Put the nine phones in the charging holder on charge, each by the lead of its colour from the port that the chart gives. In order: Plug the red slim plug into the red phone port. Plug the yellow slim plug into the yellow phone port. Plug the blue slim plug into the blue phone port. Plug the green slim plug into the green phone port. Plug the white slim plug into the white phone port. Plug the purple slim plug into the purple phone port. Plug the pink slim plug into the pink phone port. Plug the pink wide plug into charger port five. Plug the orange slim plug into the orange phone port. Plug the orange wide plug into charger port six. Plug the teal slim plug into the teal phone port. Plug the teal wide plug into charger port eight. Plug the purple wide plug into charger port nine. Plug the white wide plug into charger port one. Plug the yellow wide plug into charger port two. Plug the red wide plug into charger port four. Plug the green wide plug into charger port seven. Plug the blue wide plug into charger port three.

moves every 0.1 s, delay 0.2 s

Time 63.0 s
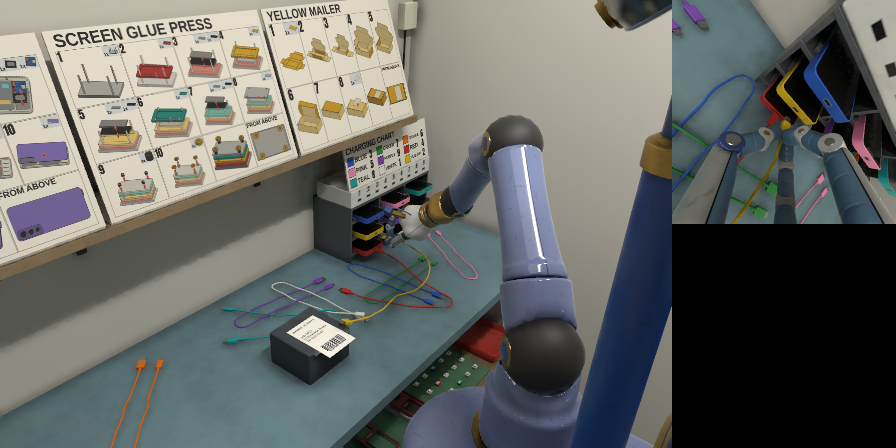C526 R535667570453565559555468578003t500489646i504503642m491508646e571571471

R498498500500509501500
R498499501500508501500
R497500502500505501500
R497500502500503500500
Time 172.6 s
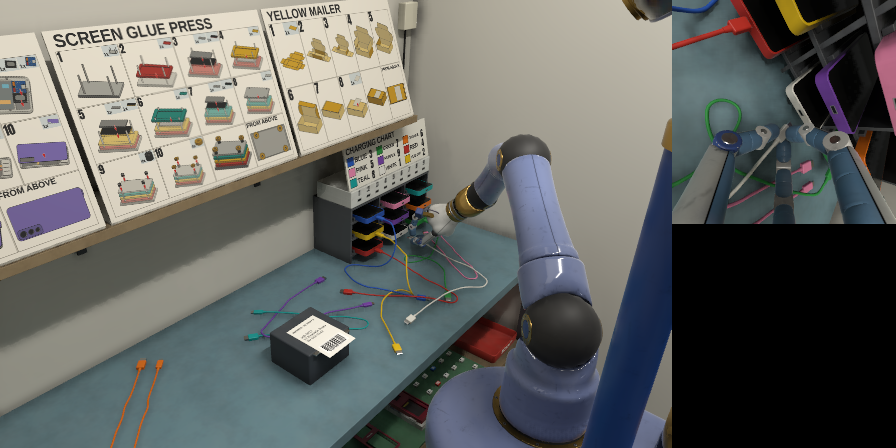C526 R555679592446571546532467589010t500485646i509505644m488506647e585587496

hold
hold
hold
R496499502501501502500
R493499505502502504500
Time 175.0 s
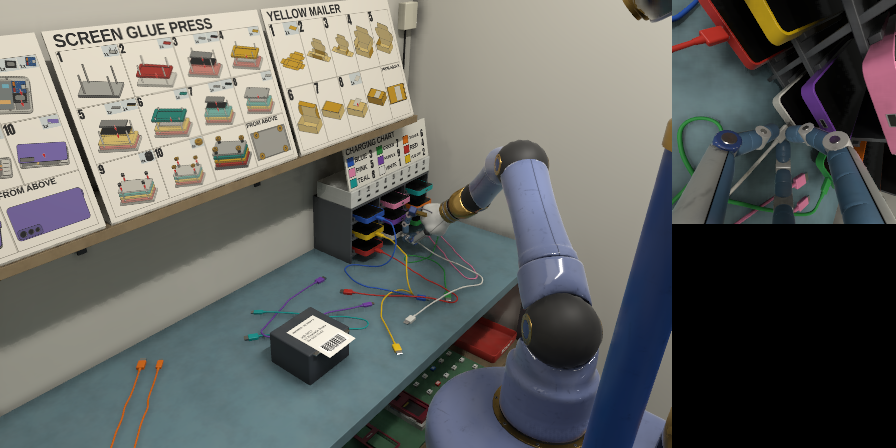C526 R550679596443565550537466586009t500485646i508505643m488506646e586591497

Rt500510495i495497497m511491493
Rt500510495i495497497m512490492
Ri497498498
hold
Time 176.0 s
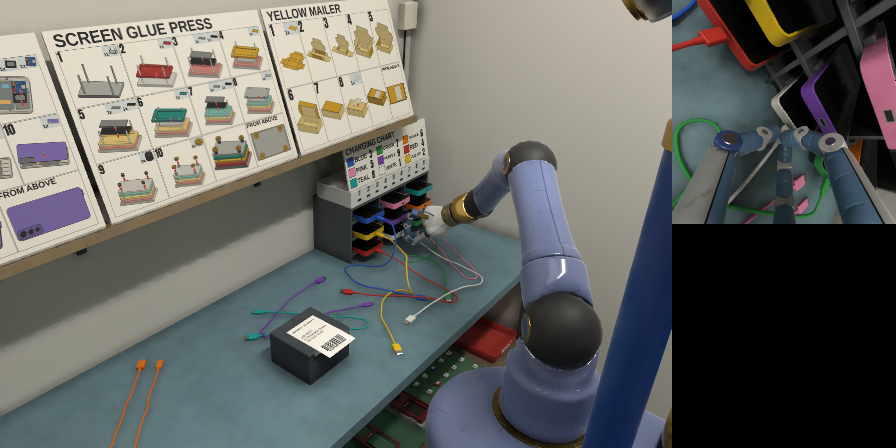C526 R550679595438556555540463584003t500487645i503501640m490507646e592592497

R496500503
R495500504501499501500
hold
R495500504
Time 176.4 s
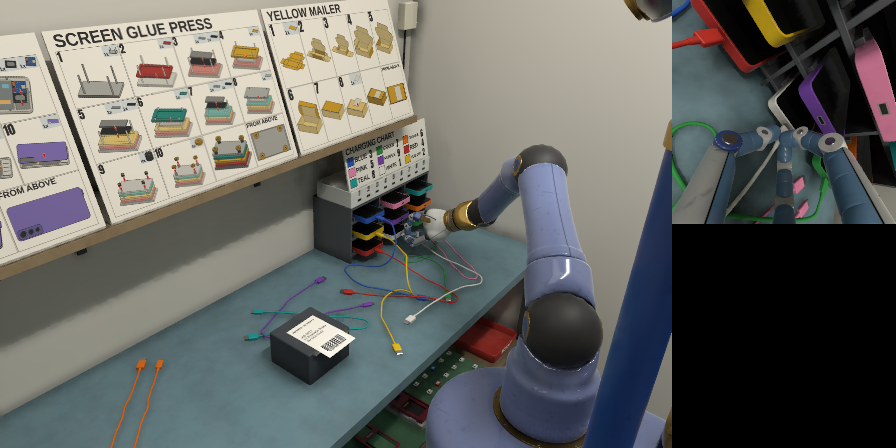C526 R549679596437553556541462583003t500487645i502501639m490507646e594593498

hold
hold
hold
hold
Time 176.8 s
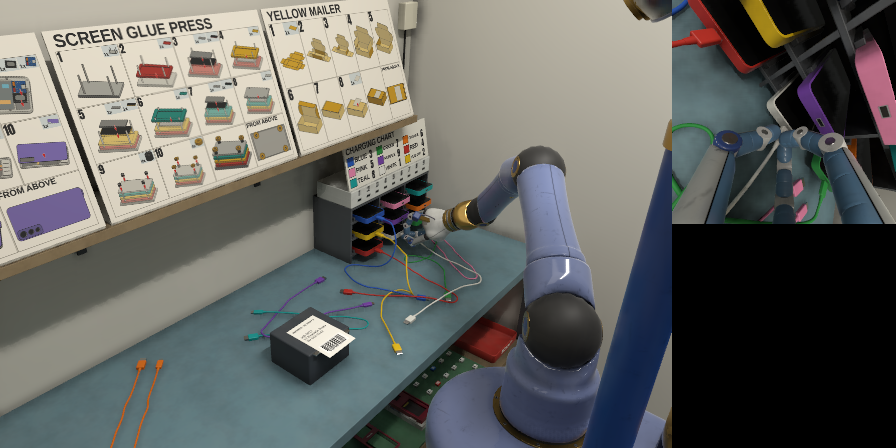C526 R549679596437553556541462583003t500487645i502501639m490506646e594594498

Ri497498499m514486490
hold
hold
R495500503
R494500504
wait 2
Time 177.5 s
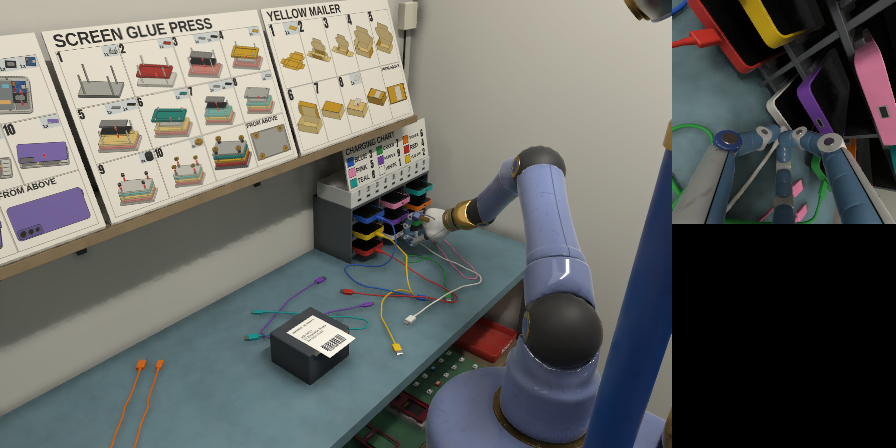C526 R549679597437553556541462583003t500486645i502500639m489505646e594594498

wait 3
R498500501
R500500500t500510495i499500499m511490493
R500500500t500503499i499500500m504496498
R500499500t500499500i500500499m499500500
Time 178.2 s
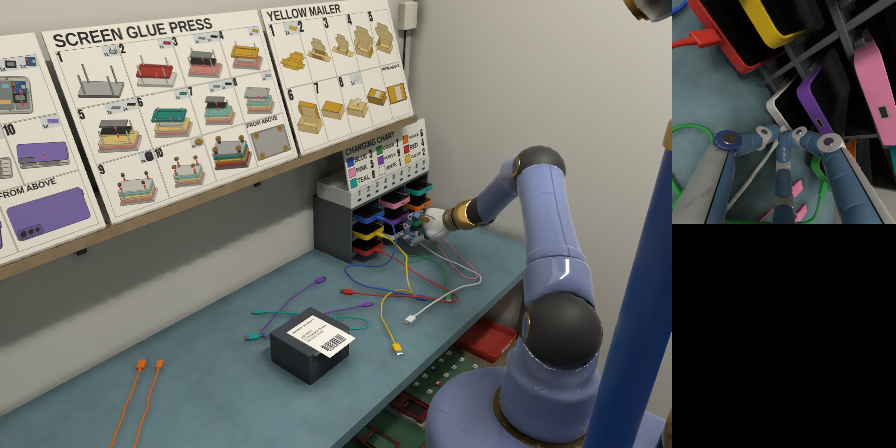C526 R549679596437553556541462583003t500486645i502501640m489506646e594594498

Rt500499500i501500500m499500500
Rt500498499i502501500m499500499
Rt500498499i503502500m498500499
Rt500494500i508504502m494503500
Rt500494501i511507505m493505501
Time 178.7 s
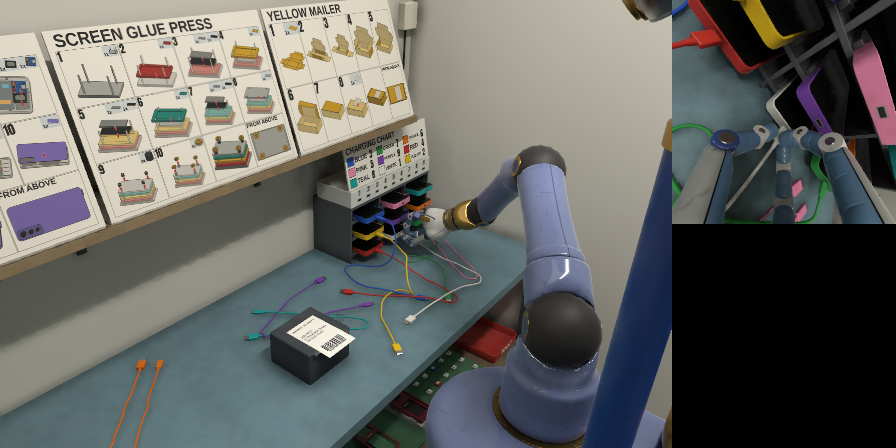C526 R549679596436553556541462583009t500483645i504502639m486507646e594594498

Rt500496501i512507506m495504501
Ri509506505
R500500500i506504502
Ri504503501
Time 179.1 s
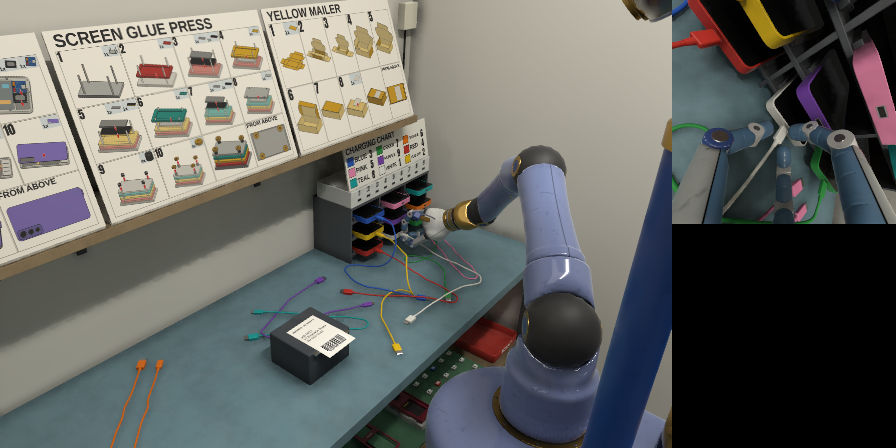C526 R549679596436553556541462583026t500478646i515508645m481511647e594594498

Ri504503501
Ri504503502
Ri505503502
R500500500
R502500498i505503502
R505500496
R509499492i502501501
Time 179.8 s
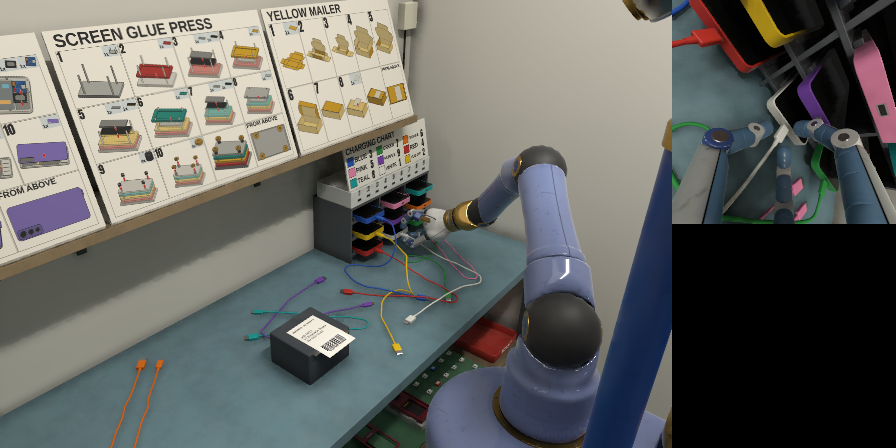C526 R550679596436553556541462583030t500477646i520512647m480511647e595593498

R511499489i498499499
R510500490
R507500493
R503500496500500500500
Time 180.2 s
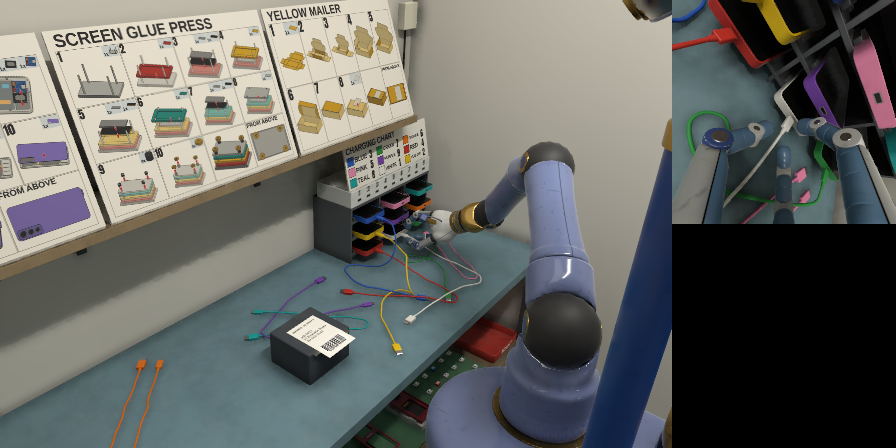C526 R554679592437553556541462583030t500477646i521512647m480511647e598591496

hold
R500500500
hold
hold
hold
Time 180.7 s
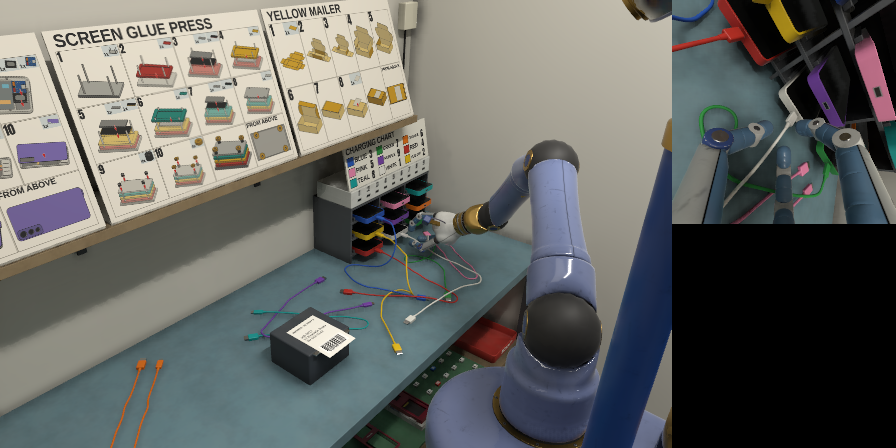C526 R555679591437553556541462583030t500477646i520512647m480511647e599590495

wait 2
R506495495t500504500i496497500m504498500
R513489488501500499500t500501500i498499500m502499500
R520482482t500501500
R524479478501500499500t500501500i498499499m502499499
R524480479501500498500
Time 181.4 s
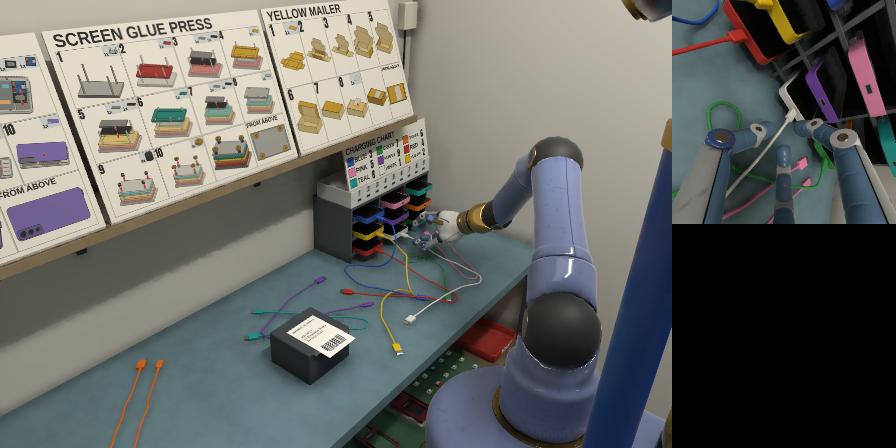C526 R559675587437553557541460582025t500479646i518510647m482510647e601584491

R521483482501499499500t500500501i499500500m501500500
R515488486501499499500t500500499i499500500m501500500
R510491490t500502500
R506495495
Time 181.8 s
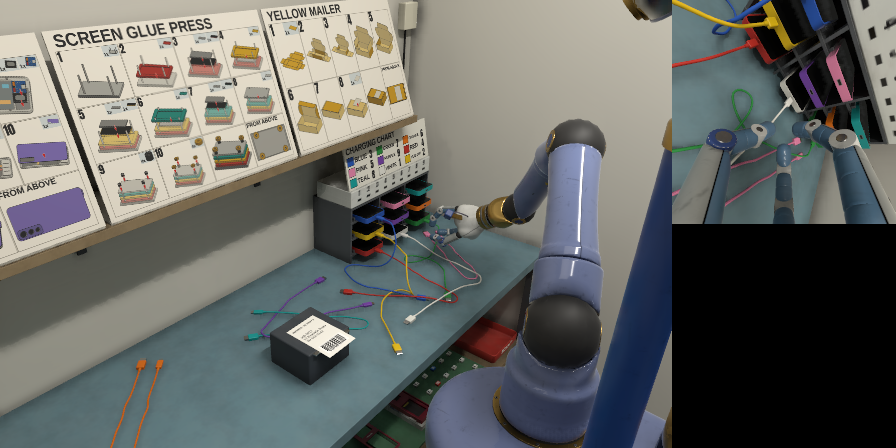C526 R568667579438553558541458581023t500480647i517510646m484509646e605575484

Rt500501500
Ri499499500
Rt500501500
hold
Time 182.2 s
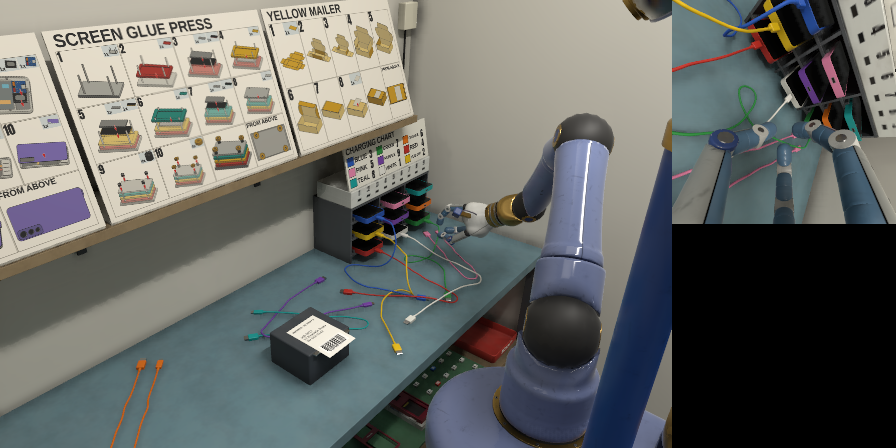C526 R570666577438553558540458581021t500482646i516510646m484509646e605574482

B500494500
Rt500499500 B500484500
Rt500499500 B500473500
B500464500
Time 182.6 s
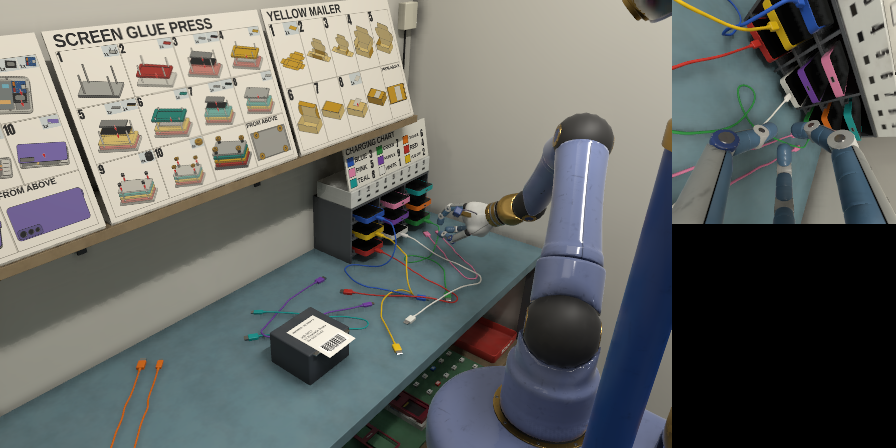C526 R572665579438553558540458581020t500482646i515509646m484509646e607574485

B500459500
B500457500
B500457500
B500461500
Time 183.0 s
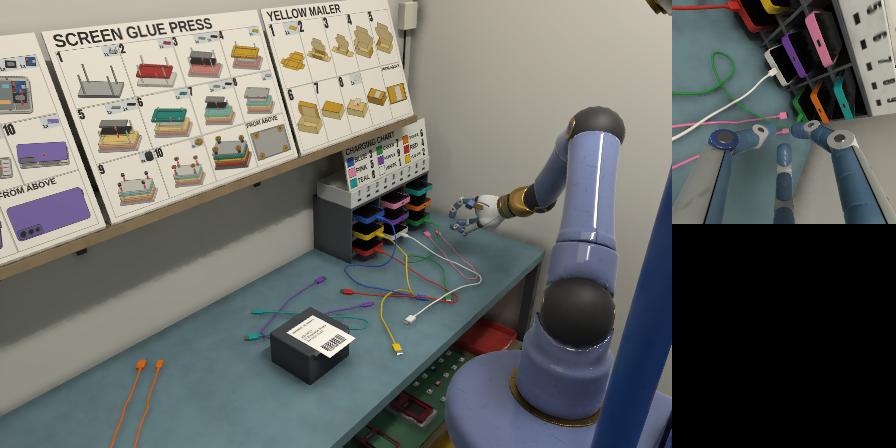C526 R584666592438553558540458581020t500482646i515509646m484509646e619574498

B501468499
B501478499
B500490500
hold
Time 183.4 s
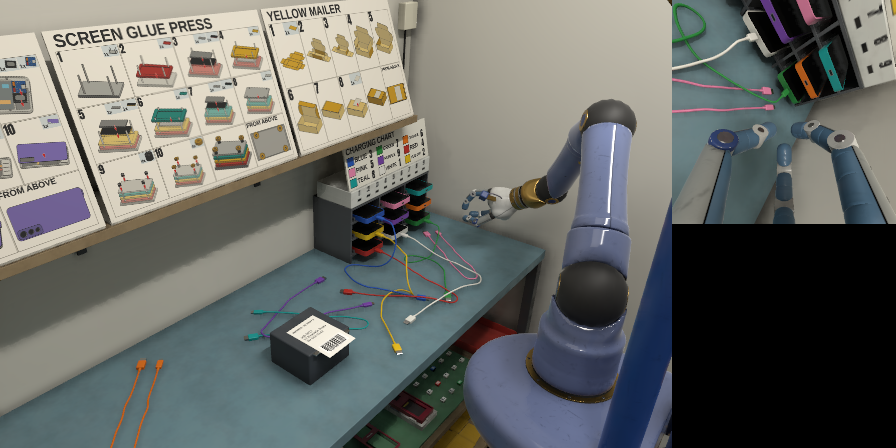C526 R594666603438553558540458581020t500482646i515509646m484509646e628574509

hold
hold
R500500500
hold
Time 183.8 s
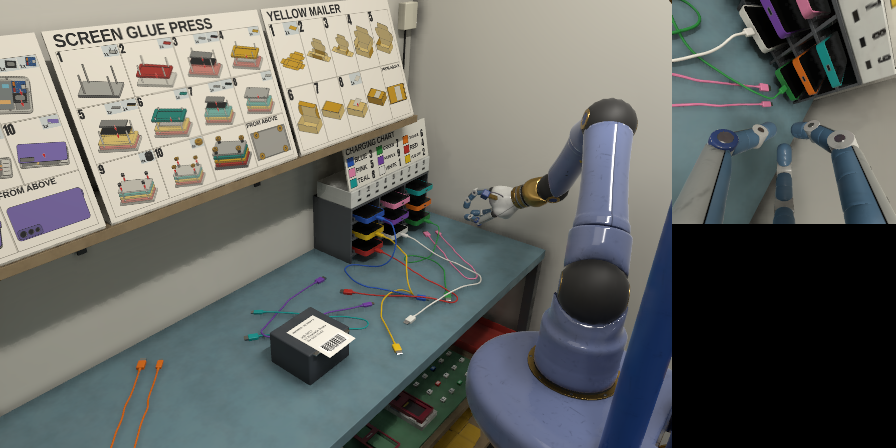C526 R594666604438553558540458581020t500482646i515509646m484509646e628574509

hold
R495500496499493499500
R490500491498484497500
R485500486497476495500
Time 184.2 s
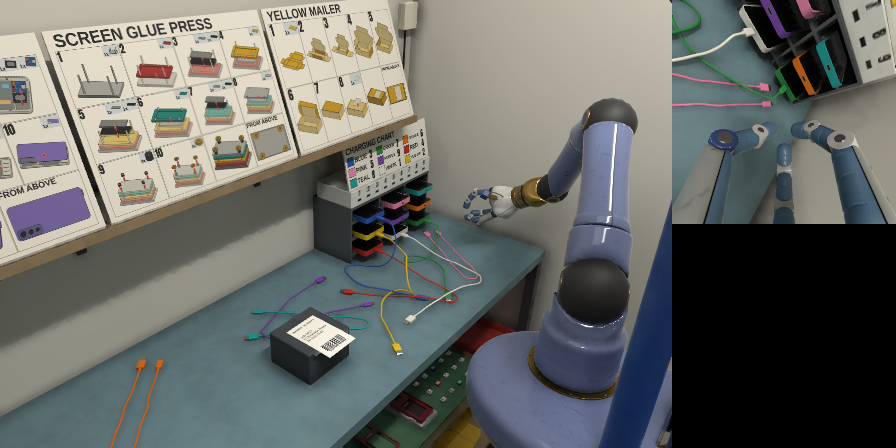C526 R593665603436554555536458583020t500482646i515509646m484509646e628575509

R480500481496469493500
R478501479496466492500
R478501479497466492500
R478501479499466492500
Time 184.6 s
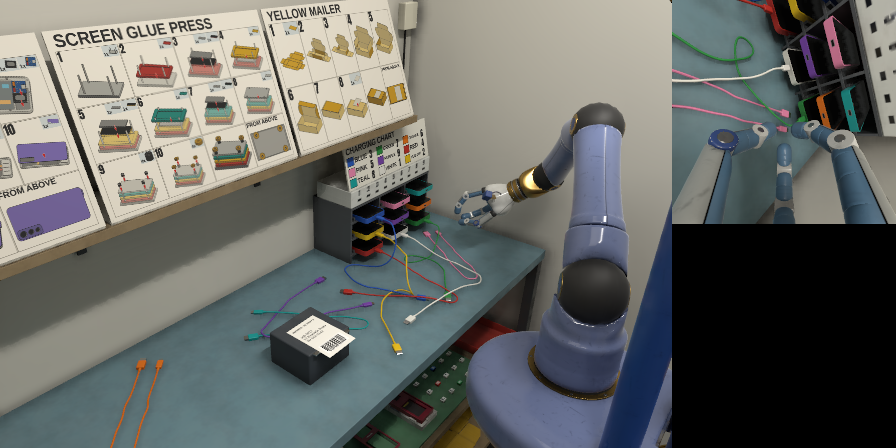C526 R583666593425564517487461591020t500482646i515509646m484509646e623579514

R477501479500465491500
R476500479501465491500
R476500479501466492500
R476501478502466493500
